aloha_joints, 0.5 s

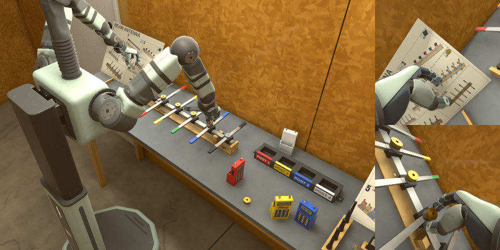R joints 134 18 -11 116 -20 12 -40, 497 -261 93, 0 0 -100, 94 33 0, 36, tips 12 15 105, 20 63 105, 5 63 105, -8 34 56. L joints 148 17 -4 118 2 8 -17, 514 279 166, -1 0 -100, -100 -1 1, 37, tips 13 -14 104, 20 -64 106, 5 -64 105, -9 -34 56. Torso joints 781. Base. Camera -380 -960 1031, 55 53 -65, 68 -73 -2
[2.575, 0.294, -0.075, 2.051, 0.038, 0.132, -0.292, 0.45, 0.013, -0.014, 0.104, 0.020, -0.064, 0.106, 0.005, -0.064, 0.105, -0.009, -0.034, 0.056, 2.344, 0.306, -0.198, 2.020, -0.352, 0.218, -0.701, 0.44, 0.012, 0.015, 0.105, 0.020, 0.063, 0.105, 0.005, 0.063, 0.105, -0.008, 0.034, 0.056, 0.781, 0.000, 0.000, 0.000]

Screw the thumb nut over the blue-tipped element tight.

[2.576, 0.293, -0.075, 2.052, 0.039, 0.133, -0.292, 0.45, 0.013, -0.015, 0.105, 0.020, -0.064, 0.106, 0.005, -0.064, 0.106, -0.009, -0.034, 0.056, 2.118, 0.377, -0.238, 1.492, -0.815, -0.637, -1.425, 0.44, 0.012, 0.015, 0.105, 0.020, 0.063, 0.105, 0.005, 0.063, 0.105, -0.008, 0.034, 0.055, 0.781, 0.000, 0.000, 0.000]
